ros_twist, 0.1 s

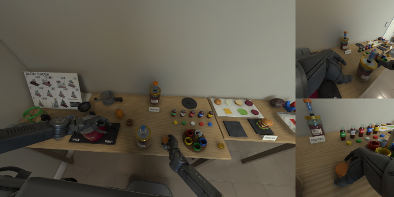R 416 -79 14, 39 54 -74, 81 -59 0, 42, tips 13 2 105, 13 76 105, 5 37 62, -8 34 56, -18 33 50. L 364 258 212, -14 -73 -67, -98 19 0, 20, tips 12 -17 104, 13 -62 106, 5 -37 62, -8 -34 55, -18 -33 50. Camera 130 11 749, 66 8 -75, 12 -99 0

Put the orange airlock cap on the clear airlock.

right_twist: {linear: {x: 0.000, y: 0.000, z: 0.000}, angular: {x: 0.00, y: 0.00, z: 0.00}}
right_gripper: {position: 0.037}
right_thumb: {thumb_x: 0.003, thumb_y: 0.032, thumb_z: -0.002}
right_index: {index_x: 0.000, index_y: -0.061, index_z: 0.000}
right_middle: {middle_x: 0.000, middle_y: 0.000, middle_z: 0.000}
right_ring: {ring_x: 0.000, ring_y: 0.000, ring_z: 0.000}
right_little: {little_x: 0.000, little_y: 0.000, little_z: 0.000}
left_twist: {linear: {x: 0.000, y: 0.000, z: 0.000}, angular: {x: 0.00, y: 0.00, z: 0.00}}
left_gripper: {position: 0.020}
left_thumb: {thumb_x: 0.000, thumb_y: 0.000, thumb_z: 0.000}
left_index: {index_x: 0.000, index_y: 0.000, index_z: 0.000}
left_middle: {middle_x: 0.000, middle_y: 0.000, middle_z: 0.000}
left_ring: {ring_x: 0.000, ring_y: 0.000, ring_z: 0.000}
left_little: {little_x: 0.000, little_y: 0.000, little_z: 0.000}
